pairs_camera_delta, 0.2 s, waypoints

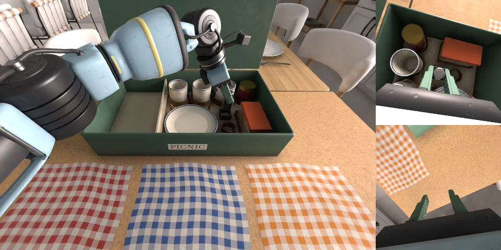R 440 -31 302, 0 66 75, 27 -72 64, 50. L 124 -89 481, 47 59 66, 0 74 -67, 25. Base. Head 0 48. Camera 390, 0 -67 -74

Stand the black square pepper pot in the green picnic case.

R: position x=+0 y=+0 z=+0 | L: position x=+1 y=+0 z=+0 grip=-25 | base forward=+0 left=+0 turn_left=+0.0
